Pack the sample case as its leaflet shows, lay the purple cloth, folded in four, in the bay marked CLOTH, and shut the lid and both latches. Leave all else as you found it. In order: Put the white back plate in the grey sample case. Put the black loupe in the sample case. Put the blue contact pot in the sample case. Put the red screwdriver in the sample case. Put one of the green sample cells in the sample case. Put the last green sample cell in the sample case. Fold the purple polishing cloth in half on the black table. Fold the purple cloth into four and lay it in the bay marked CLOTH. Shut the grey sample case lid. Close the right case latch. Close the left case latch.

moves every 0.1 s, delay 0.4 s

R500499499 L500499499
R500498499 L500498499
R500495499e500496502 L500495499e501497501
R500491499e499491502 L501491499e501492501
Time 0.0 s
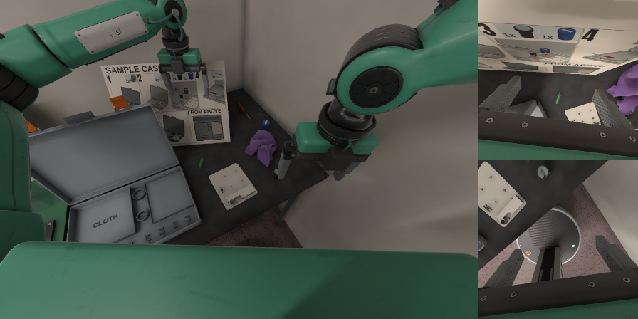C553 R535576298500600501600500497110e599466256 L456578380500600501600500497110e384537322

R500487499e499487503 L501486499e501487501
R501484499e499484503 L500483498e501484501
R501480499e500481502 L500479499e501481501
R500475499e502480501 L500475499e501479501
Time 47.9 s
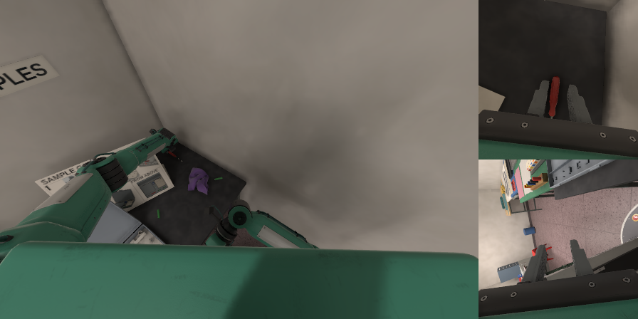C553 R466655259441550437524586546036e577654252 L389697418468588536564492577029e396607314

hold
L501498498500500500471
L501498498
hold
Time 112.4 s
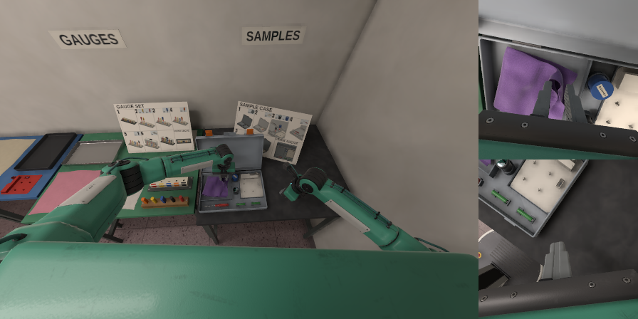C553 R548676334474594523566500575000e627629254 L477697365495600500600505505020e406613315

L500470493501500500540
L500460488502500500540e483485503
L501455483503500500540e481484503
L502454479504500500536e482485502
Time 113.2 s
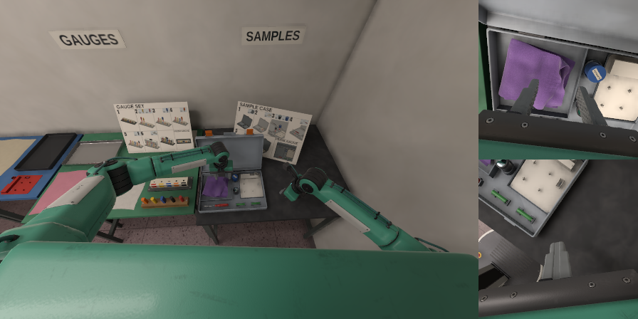C553 R548676334474594523566500575000e626629254 L477685361500600503600500505060e398609314

hold
L500500499500500500500
hold
hold
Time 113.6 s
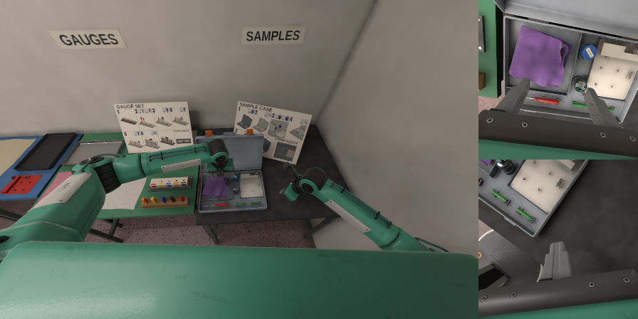C553 R548676334474594523566500575000e626629254 L478671354500600509600499505084e392605314

hold
hold
hold
R499500499 L499499500
L498499500
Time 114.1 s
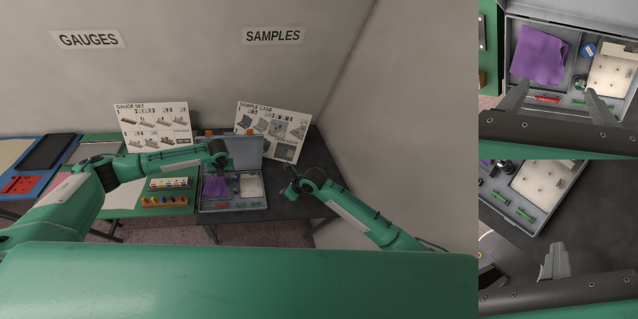C553 R548676334474594523566500575000e626629254 L478671354500600509600500505084e392605314

hold
R499499499
hold
L499501499500500500460
L494507497499500500460
L487516495498500500460
L480526492497500500460
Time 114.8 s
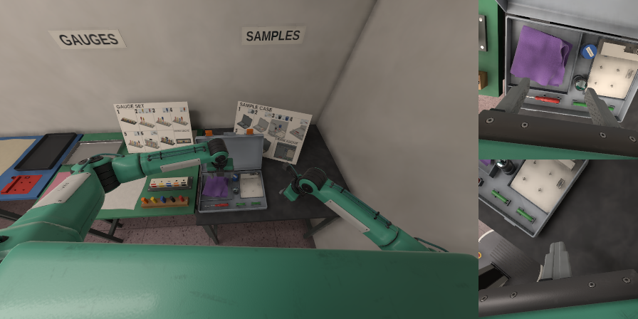C553 R547676334474594523566500575000e626629254 L478671354500600509600500505084e392605314

L475532490496499500460
L474535490496500499478e487506487
L475534491497500499500
L481529493498500500500
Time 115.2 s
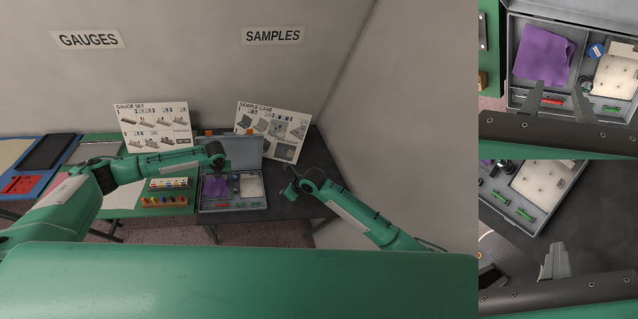C553 R547676334474594523566500575000e626629254 L474676353500600507600500505032e391606312

L487523494498500500500
L493518496499500500500
L495518497
L497517498
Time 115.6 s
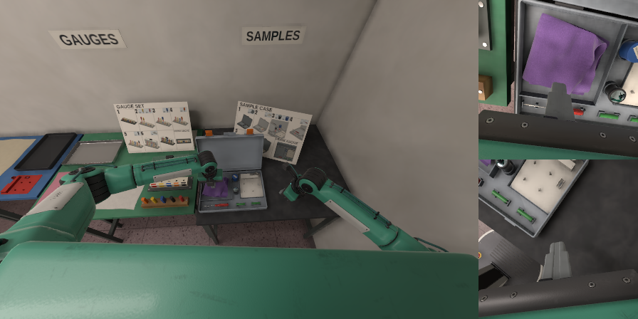C553 R548676334474594523566500575000e626629254 L465690349500600501600500505000e386609307

L497516498
L498510498
L499503499
hold
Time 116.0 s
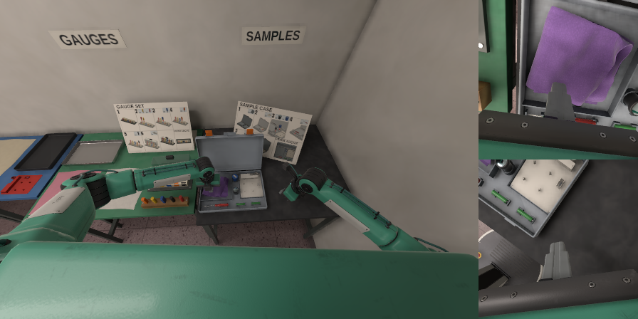C553 R548676334474594523566500575000e626630254 L461699348500600500600500506000e385612304

hold
L500501499
L501502499
L504502499
L508501499
L510501498
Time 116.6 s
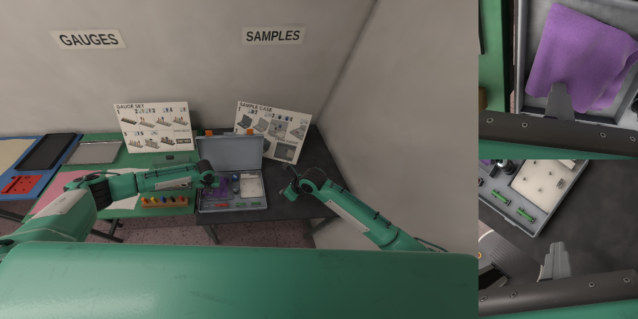C553 R547676334474594523566500575000e626630254 L461702348500600500600500506000e386614303

L510502498
L506502498
hold
hold
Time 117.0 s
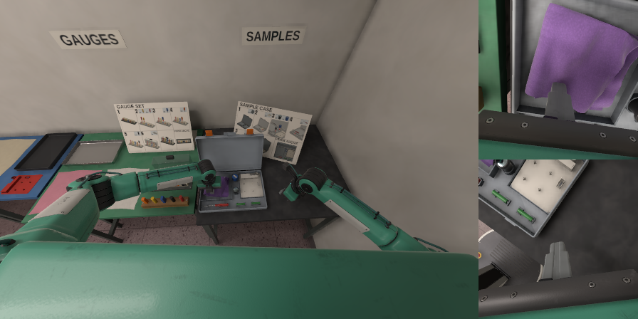C553 R548676334474594523566500575000e626630254 L463702348500600500600500506000e387615304

L497501499
L495501500
L492501501
L491500501
L493497501
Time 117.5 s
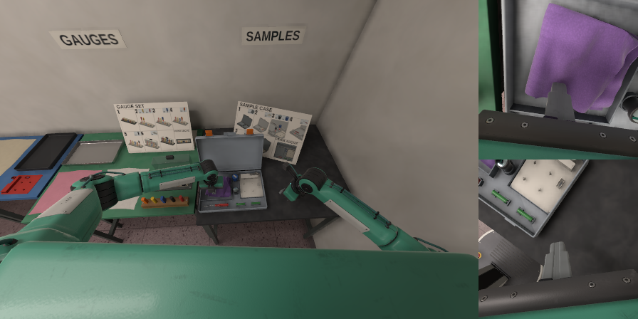C553 R547676334474594523566500575000e626630254 L465702348500600500600500506000e389615304

L498493500
L503487499500503498500e496492504
L507483497500507496538
L512485496500511495500
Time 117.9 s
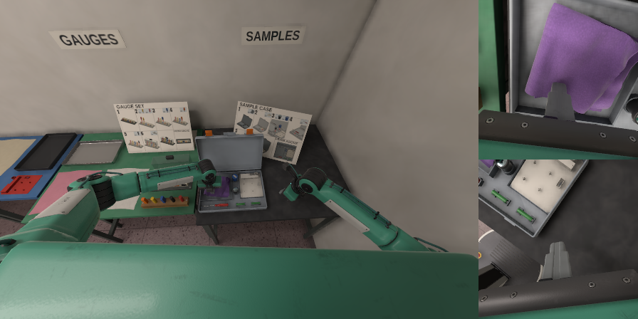C553 R547676334474594523566500575000e626630254 L462702349500600500600500506000e387615304

L518491494500513493500
L520497494500513493500
L518502494499511494500
L512507496499507496500
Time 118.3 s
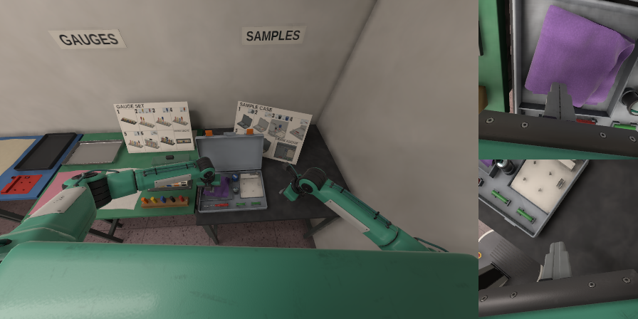C553 R547676334474594523566500575000e626629254 L463698348503600500600497501010e385612304

L507510497500504497500
L503512498
L502511498
L501507499
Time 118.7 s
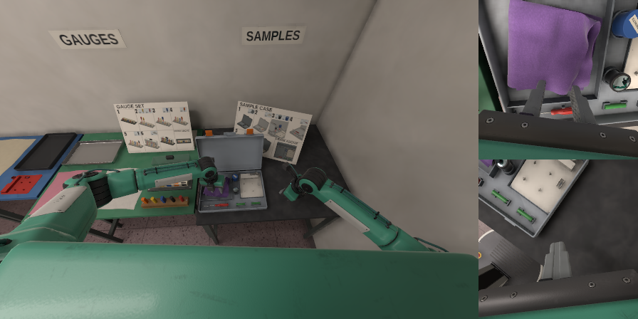C553 R548676334474594523566500575000e626629254 L471696346511599498598488483038e387612305

hold
hold
hold
L497502500500500502500
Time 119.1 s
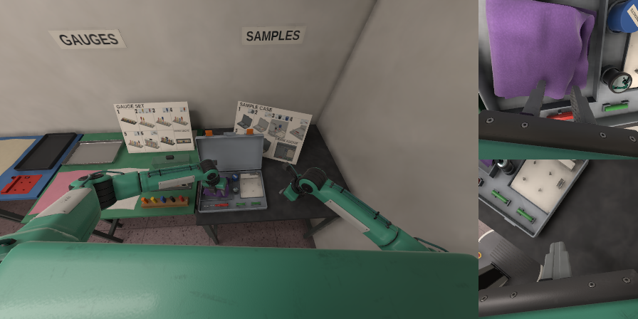C553 R548676334474594523566500575000e626629254 L473701346514599497597486480038e389615304

L494502500501500503489
L492502501501500503500
L492502500501500503483
L492502500
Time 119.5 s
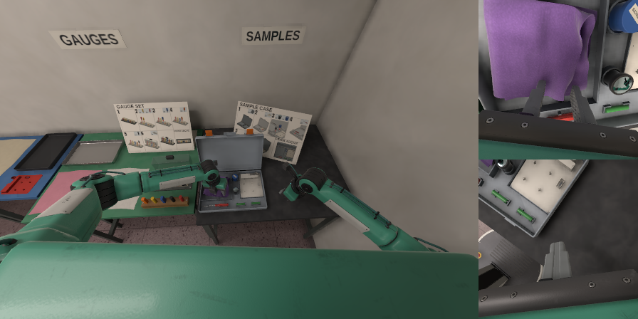C553 R548676334474594523566500575000e626630254 L473701346513599497597486480038e389615305

L493501500
hold
L497501500
hold
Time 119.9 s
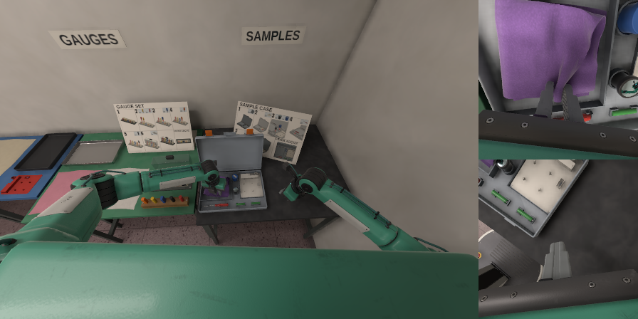C553 R547676334474594523566500575000e626630254 L471702346509600499597491479015e389615305

L498501500500500500493
L498501499500500500493
L498501499500500500493
hold
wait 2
